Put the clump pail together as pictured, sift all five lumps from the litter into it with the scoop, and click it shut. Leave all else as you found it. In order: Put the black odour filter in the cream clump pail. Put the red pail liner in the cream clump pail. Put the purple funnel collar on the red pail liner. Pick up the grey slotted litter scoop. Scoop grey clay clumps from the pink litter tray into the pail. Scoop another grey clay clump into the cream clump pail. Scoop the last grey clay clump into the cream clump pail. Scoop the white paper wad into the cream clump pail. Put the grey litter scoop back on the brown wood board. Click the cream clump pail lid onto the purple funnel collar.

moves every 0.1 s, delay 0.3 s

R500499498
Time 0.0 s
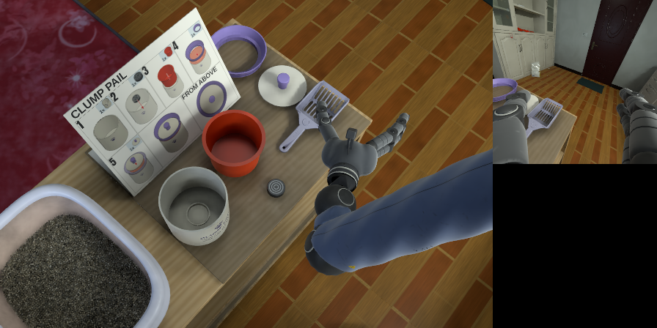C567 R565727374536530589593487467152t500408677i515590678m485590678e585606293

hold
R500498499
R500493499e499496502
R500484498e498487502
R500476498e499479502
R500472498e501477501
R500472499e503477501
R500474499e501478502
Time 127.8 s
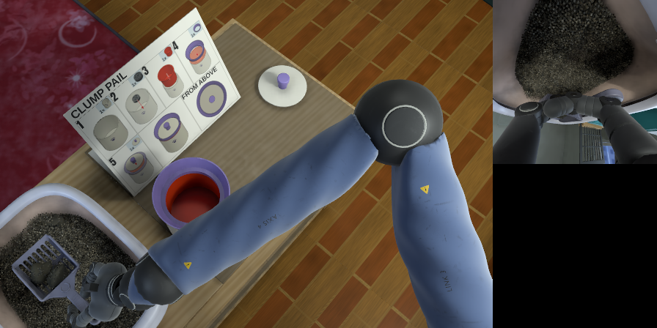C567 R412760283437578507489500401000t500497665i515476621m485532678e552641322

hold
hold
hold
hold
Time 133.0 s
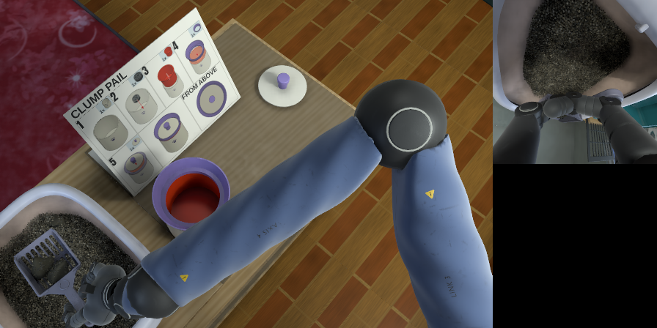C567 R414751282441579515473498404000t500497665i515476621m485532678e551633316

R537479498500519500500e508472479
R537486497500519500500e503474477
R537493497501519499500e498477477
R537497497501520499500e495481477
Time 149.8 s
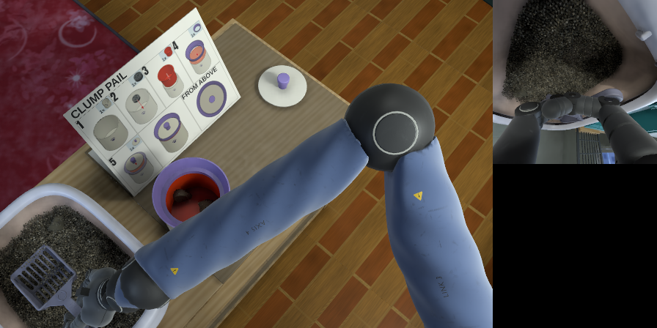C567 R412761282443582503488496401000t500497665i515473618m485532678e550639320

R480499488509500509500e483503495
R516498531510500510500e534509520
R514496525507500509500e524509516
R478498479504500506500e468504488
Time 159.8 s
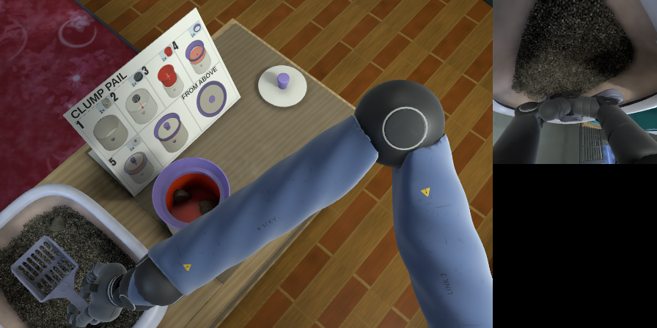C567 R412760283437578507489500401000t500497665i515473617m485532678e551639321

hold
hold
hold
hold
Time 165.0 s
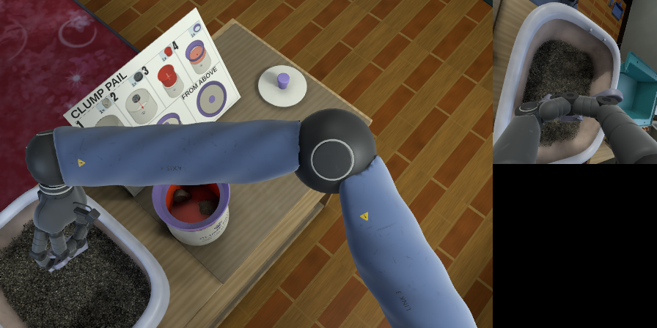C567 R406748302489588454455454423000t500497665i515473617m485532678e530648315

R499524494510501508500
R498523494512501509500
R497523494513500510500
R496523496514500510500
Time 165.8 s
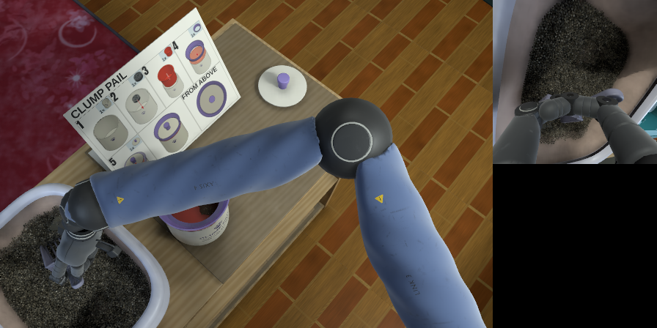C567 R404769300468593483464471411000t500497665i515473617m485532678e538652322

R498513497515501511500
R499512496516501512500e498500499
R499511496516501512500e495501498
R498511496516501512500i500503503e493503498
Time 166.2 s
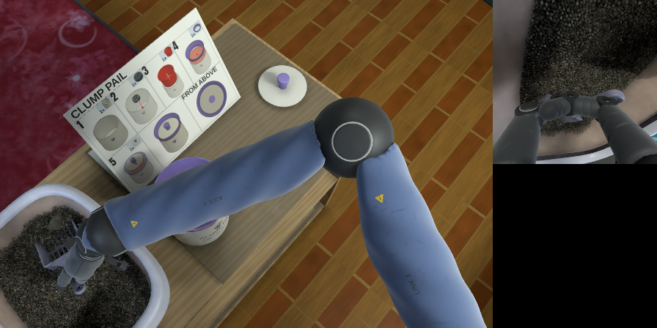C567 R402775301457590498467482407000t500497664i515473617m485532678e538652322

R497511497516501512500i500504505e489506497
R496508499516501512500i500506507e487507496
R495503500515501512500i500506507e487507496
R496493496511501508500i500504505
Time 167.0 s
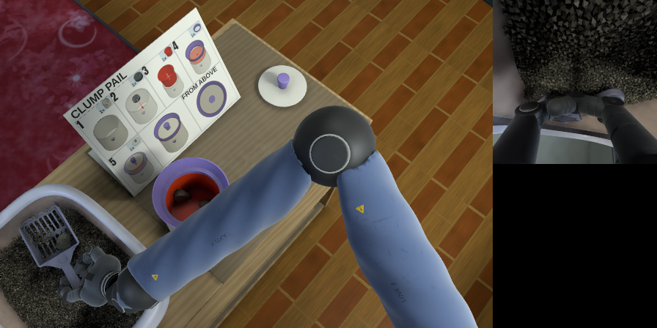C567 R399779300433567532467511406000t500497665i515479624m485532678e532651318

R510476482498494498500e518485502
R516477483498491498500e526488507
R519478483498489498500e531490510
R520478482497488497500e532491511
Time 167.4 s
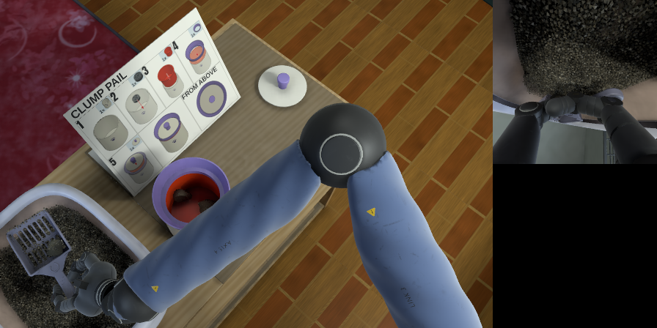C567 R401769293432568528471510405000t500497665i515478623m485532678e535644316

R518479483497489497500e530493510
R511486489498493499500e520497507
R504495494e508502504
R500499498500499500500
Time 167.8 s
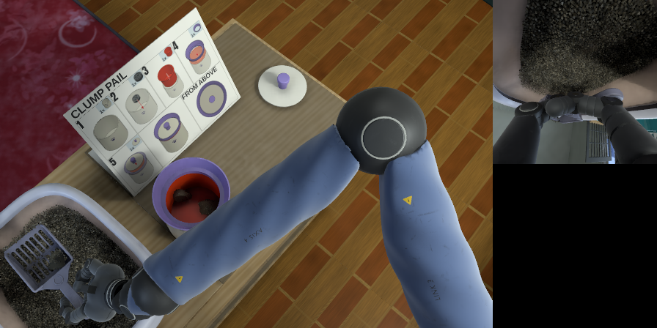C567 R408761286432571515486507401000t500497665i515478623m485532678e548639319

hold
hold
hold
hold
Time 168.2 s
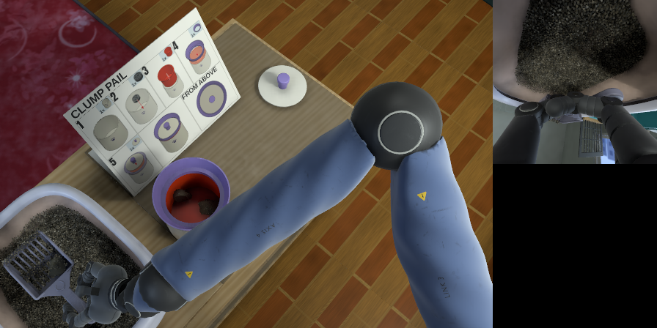C567 R409760284431572512489507401000t500497665i515478623m485532678e550638319

hold
R493499492
R491499488
R506499505e508503506
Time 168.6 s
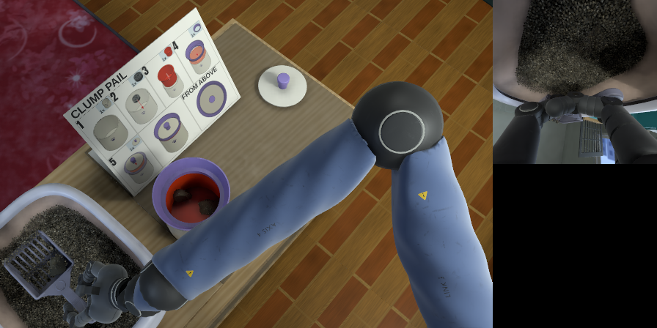C567 R410760285431572512489506401000t500497665i515478623m485532678e550638319

R521498522500500500500e528504515
R504497502499500500500e503502503
R479499472499500498500e469500486
R494501488498500496500e491500496
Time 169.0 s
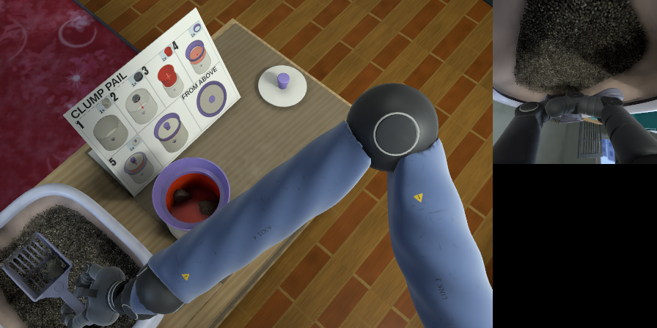C567 R410760285432572513489507401000t500497665i515477623m485532678e549638319

R528500525497500495500e538503518
R520497514495500496500e522502511
R483499470494499494500e469500486
R482501472495499493500i500495493e473500488
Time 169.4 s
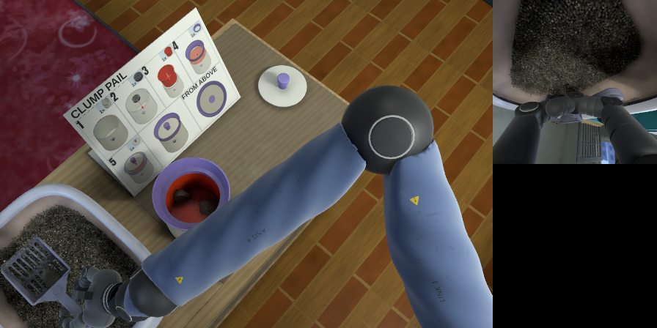C567 R412760286435575510489504401000t500497665i515477623m485532678e554638321

R519501516496500494500i500495492e526503513
R529498528496501497500i500495491e535504518
R494497487i500496493e485502495
R475499469i500498497e464501485
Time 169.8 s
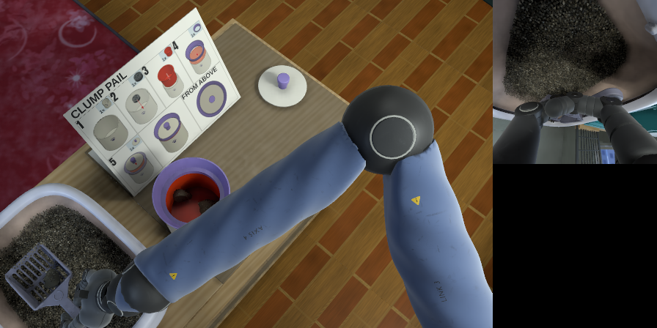C567 R410761281441581505489498401000t500497665i515475620m485532678e547637317

R503501503i500500501e507503505
R525498530502500501500
R501496503504500505500
R466498467507500508500e459502483
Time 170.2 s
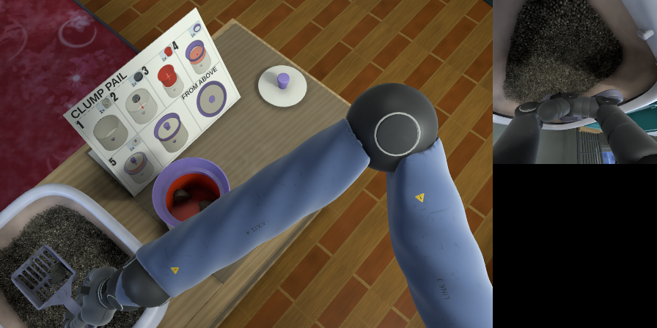C567 R410761280443582502489495401000t500497665i515472616m485532678e547637318

R479500488509500509500e483502493
R517498531509500510500e535507519
R515495525507500509500e524508516
R478497479504500507500e469504489
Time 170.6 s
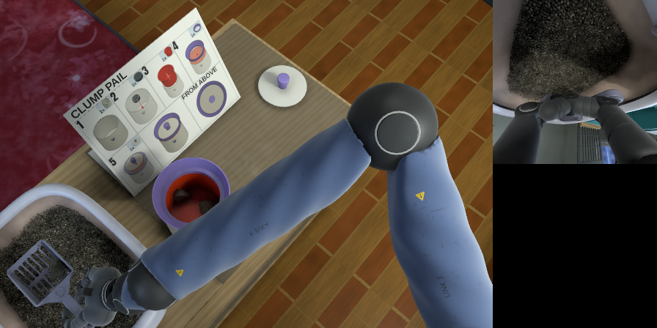C567 R407760279437577507490501401000t500497665i515473617m485532678e547638318

R469500468503500503500e460502484
R503500506e511504508
R531497532500500500500e543505522
R511497501495500496500e506501503
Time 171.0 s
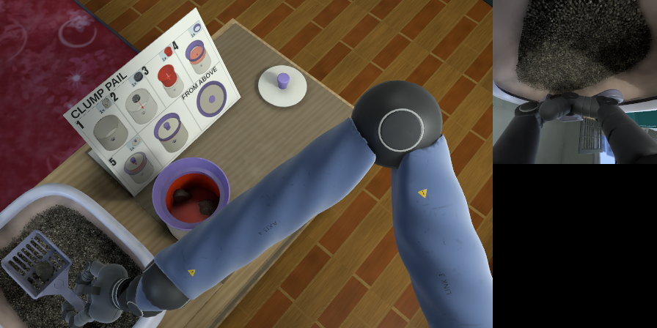C567 R405760281429569514489509401000t500497665i515473617m485532678e544639317

R480500461491500491500e463496481
R492500478490500486500e485496491
R530496524489500485500e537500515
R530490527488500487500e533501515
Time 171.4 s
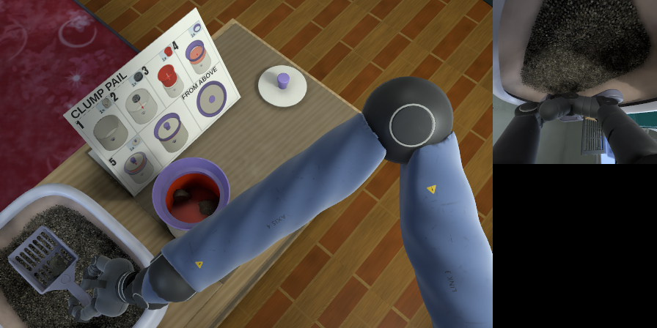C567 R408760282433574510489503401000t500497665i515473617m485532678e547638318

R489490484490499490500e479500491
R471493468495499493500
R503499504500500498500e507502504
R527501529504500504500e537505519
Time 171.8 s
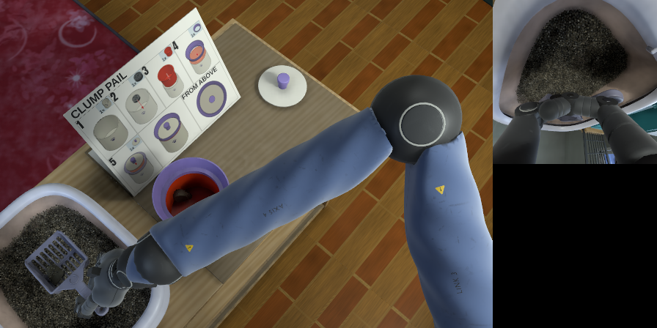C567 R416758286446584498489491401000t500497665i515473617m485532678e556637321

R504504500508500511500e502506505
R472507467511500513500e463504486
R486506491512500513500e490505499
R514500528511500513500e530509518
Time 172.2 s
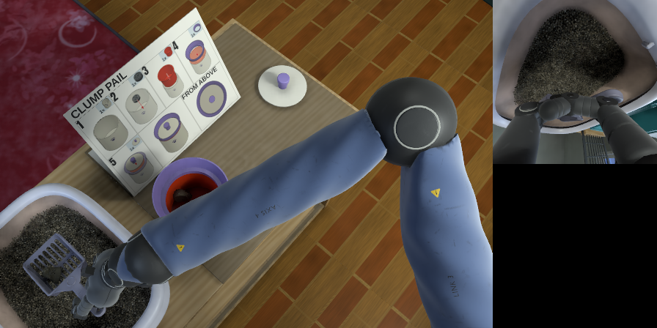C567 R414758286444583501489493401000t500497665i515473617m485532678e553637320

R507496515507500509500
R483498479501500503500
R486501476497500495500e478500490
R507501497494501492500e507498502
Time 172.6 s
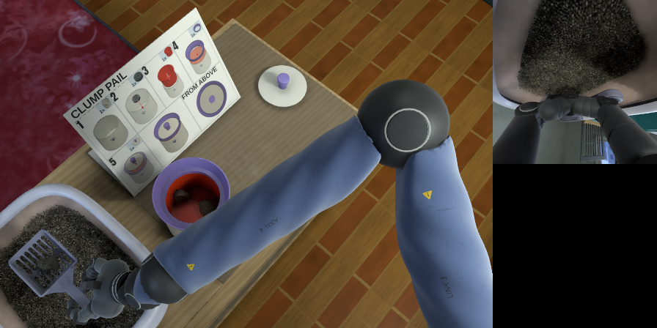C567 R413760288433573512489506401000t500497665i515473617m485532678e553638320

R516497508495500495500
hold
hold
hold
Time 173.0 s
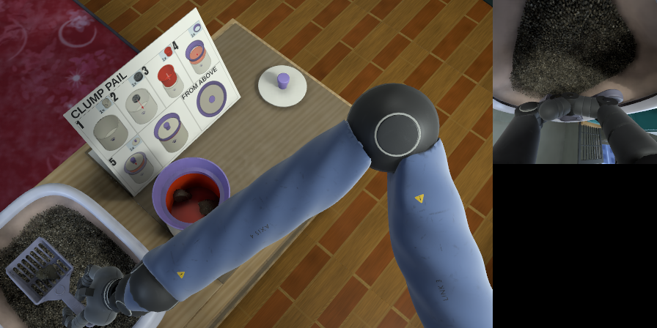C567 R411760283437577507489501401000t500497665i515473617m485532678e551638319

hold
hold
hold
hold
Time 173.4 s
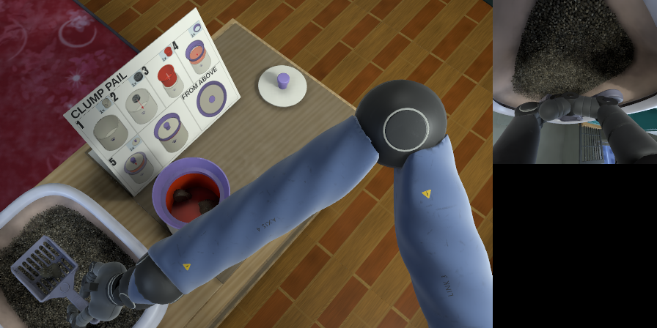C567 R411760283437578507490500401000t500497665i515473617m485532678e551638320

hold
hold
hold
hold
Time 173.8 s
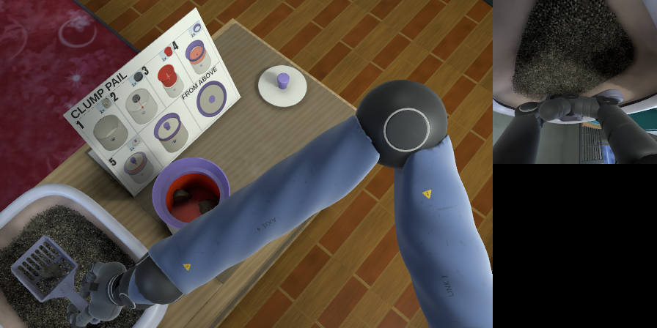C567 R412760284437578507490500401000t500497665i515473617m485532678e551638320

hold
hold
hold
hold
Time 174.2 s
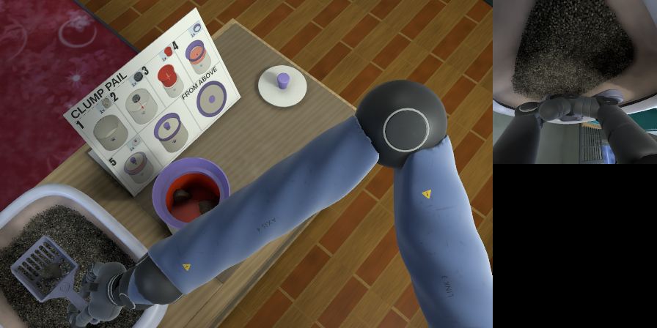C567 R412760284437578507490500401000t500497665i515473617m485532678e551638320

hold
hold
hold
hold
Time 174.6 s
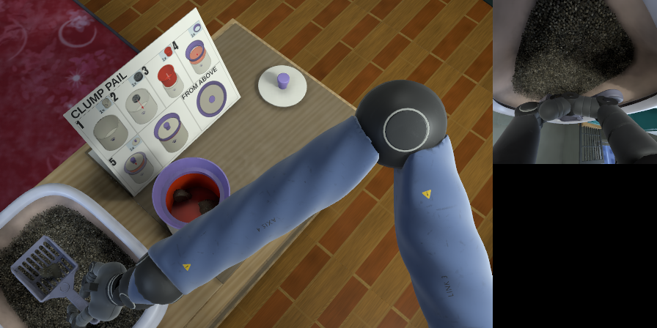C567 R412760284437578507490500401000t500497665i515473617m485532678e551638320

hold
hold
hold
hold
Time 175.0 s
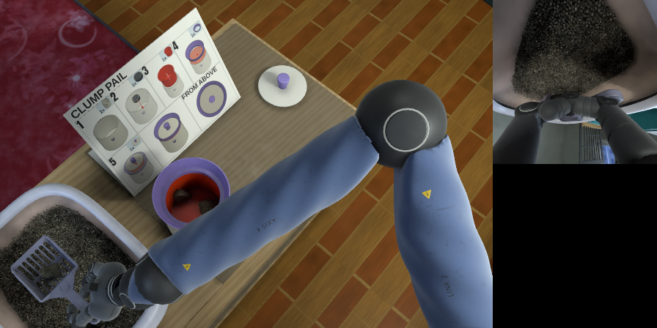C567 R412760284437578507490500401000t500497665i515473617m485532678e551638320

hold
hold
hold
hold
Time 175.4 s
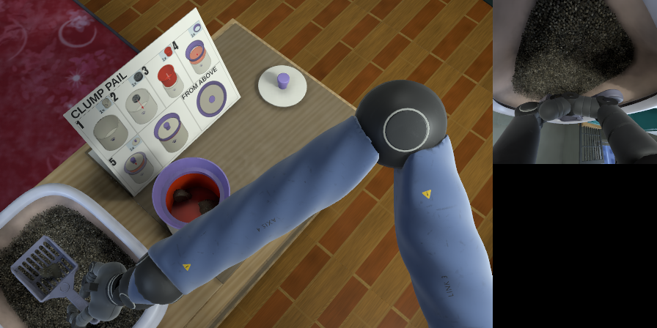C567 R412760284437578507490500401000t500497665i515473617m485532678e551638320

hold
hold
hold
hold
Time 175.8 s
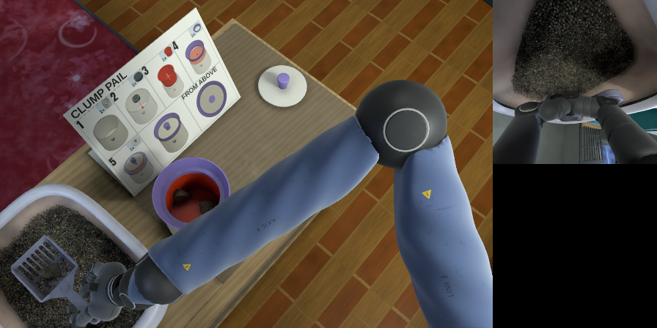C567 R412760284437578507490500401000t500497665i515473617m485532678e551638320

hold
hold
hold
hold
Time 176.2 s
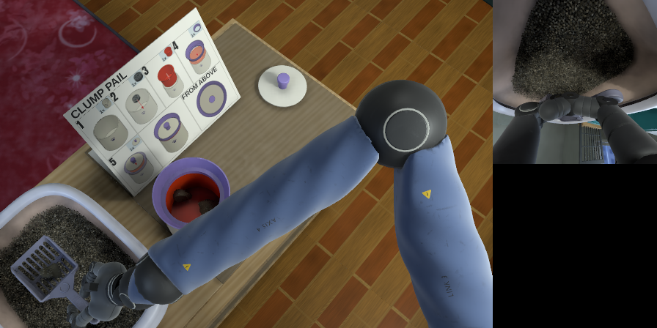C567 R412760284437578507490500401000t500497665i515473617m485532678e551638320

hold
hold
hold
hold
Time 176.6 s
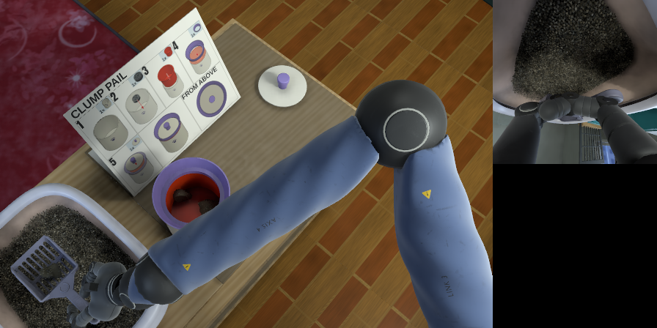C567 R412760284437578507490500401000t500497665i515473617m485532678e551638320

hold
hold
hold
hold
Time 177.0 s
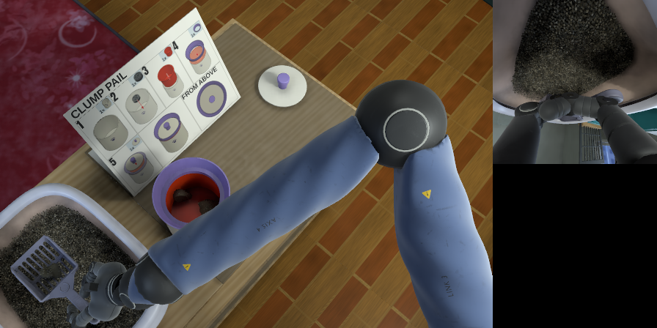C567 R412760284437578507490500401000t500497665i515473617m485532678e551638320

hold
hold
hold
hold
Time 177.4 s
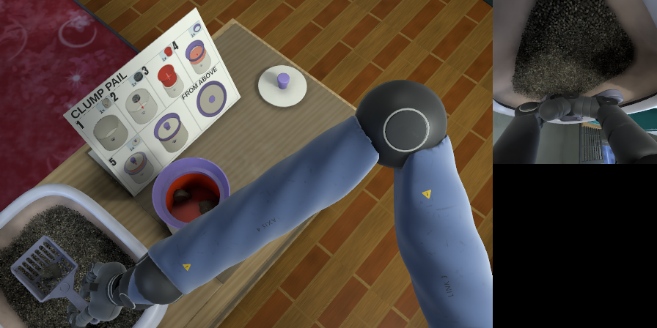C567 R412760284437578507490500401000t500497665i515473617m485532678e551638320

hold
hold
hold
hold
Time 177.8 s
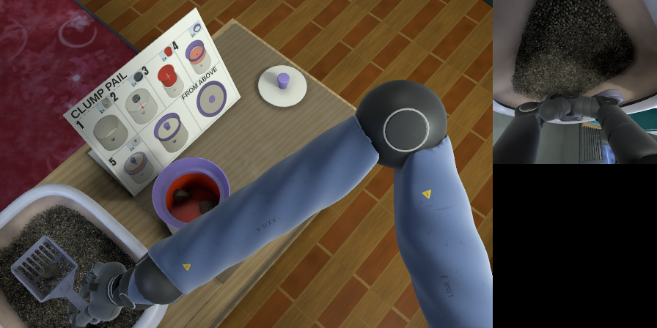C567 R412760284437578507490500401000t500497665i515473617m485532678e551638320

hold
hold
R502484497499508499500
R506469494498515498500e496474480
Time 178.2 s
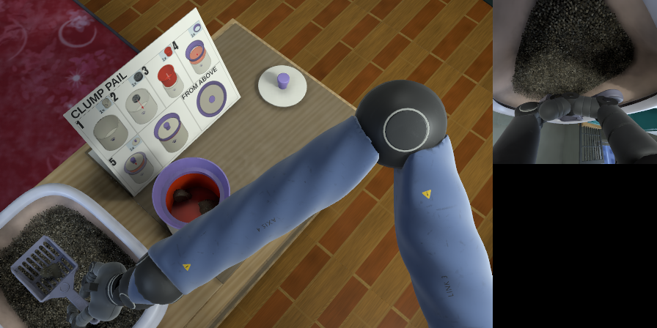C567 R412760284437578507490500401000t500497665i515473617m485532678e551638320

R513462492499518498500e499466474
R521465493499519498500e503467475
R529469496499519499500e507469477
R535473497500520499500e510469477
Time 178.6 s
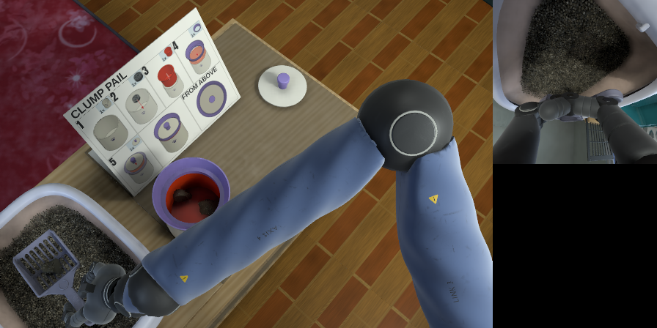C567 R413752283440579513476498403000t500497665i515473617m485532678e551633316

R538480497500520500500e507473477
R538486497500520499500e504476477
R537492497501519499500e500478477
R536497497501519499500e496481477
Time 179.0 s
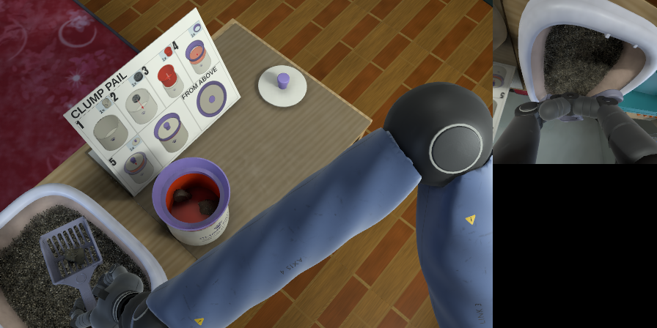C567 R428740282447579530448497415000t500497665i515473617m485532678e555616303

R537499497500520499500e494483477
R538499498500520499500e495484478
R539499498501519499500e496485479
R538500500500518499500e498488483
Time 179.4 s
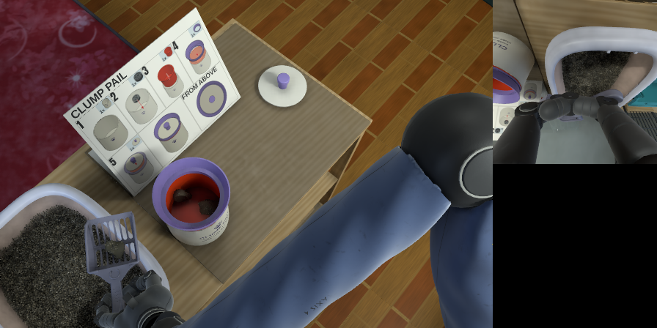C567 R442738281455579542429497429000t500497665i515473617m485532678e555609297

R533500508500515499500e504493493
R526500518499511499500e511499505
R518501529499507499500e519506517
R512501535498503499500e525510525
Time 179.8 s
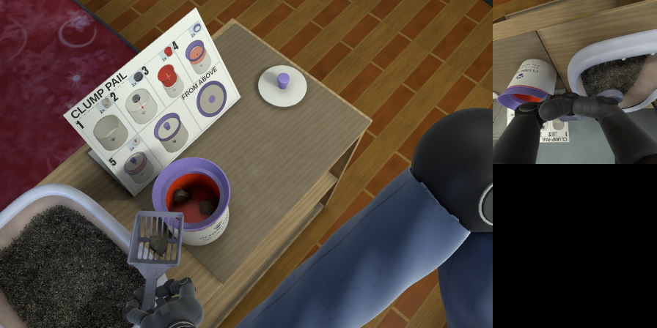C567 R458738282467579551414497450000t500497665i515473617m485532678e555603288

R509501538498501499500
R507498538498501500500
R506495531495501501500
R504491522491500502500
